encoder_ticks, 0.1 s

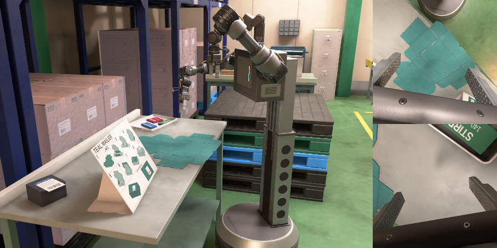R joints 28 74 -34 111 -69 0 118, 420 -422 954, 19 38 -90, 2 -92 -39, 110. L joints 135 2 -87 119 -68 40 -144, 316 -8 1266, 0 0 -100, 0 100 0, 110. Torso joints 827. Base. Camera 915 1908 1589, -21 -93 -30, -97 22 -1
2369,2893,1657,3317,1257,2048,3389,110,3581,2072,1057,3401,1274,2506,412,110,827,0,0,2048

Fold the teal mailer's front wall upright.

2461,2751,1554,3304,1252,1961,3366,110,3579,2073,1057,3404,1275,2504,414,110,828,0,0,2048
